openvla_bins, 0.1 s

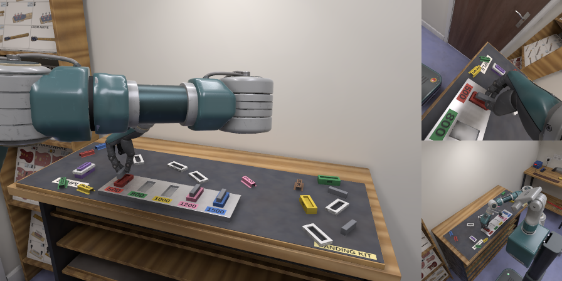R -248 75 878, -1 93 36, -95 -13 30, 8, tips 14 33 125, 24 54 126, 6 57 125, -10 42 58, -21 41 52. Base. Camera 456, 1 -93 -36

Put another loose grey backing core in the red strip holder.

128 129 128 129 127 128 0 128 128 128 128 128 128 128 128 128 128 128 128 128 128 128 128 128 128
